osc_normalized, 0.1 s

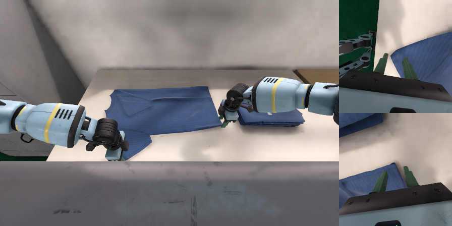R 491 -287 844, 1 0 -100, -100 0 -1, 44. L 311 214 838, -1 0 -100, 100 2 -1, 40. Base. Head 0 52. Camera 90 0 1433, 62 0 -79, 0 -100 0

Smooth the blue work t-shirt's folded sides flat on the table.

[0.008, 0.002, -0.053, 0.004, 0.009, -0.005, 0.21, 0.008, -0.007, -0.042, 0.000, 0.000, 0.000, 0.27, 0.000, 0.000, 0.000, 0.000, 0.000]
